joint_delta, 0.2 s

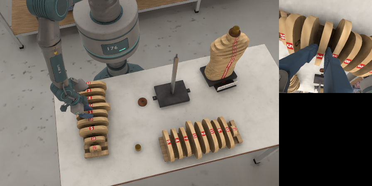R joints 35 55 109 -149 -27 34, 446 -222 100, 3 26 -96, -99 14 1, 24. Torso joints 262. Base. Camera 1059 -86 1283, -47 10 -88, 29 96 -5

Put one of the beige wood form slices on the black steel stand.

R499501498499498502476 B500500500
